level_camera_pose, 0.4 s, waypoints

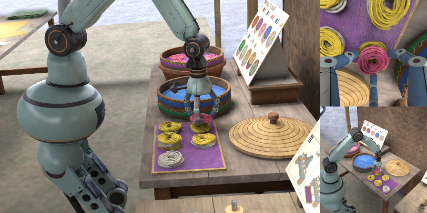R 92 632 1414, 0 100 0, 26 0 97, 72, tips 0 -45 146, 39 22 146, -38 22 146. Base. Camera 690, -3 38 92, 100 8 0
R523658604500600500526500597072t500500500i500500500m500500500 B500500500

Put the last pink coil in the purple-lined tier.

R524639614500600500527500596058t500512498i483491496m515492497
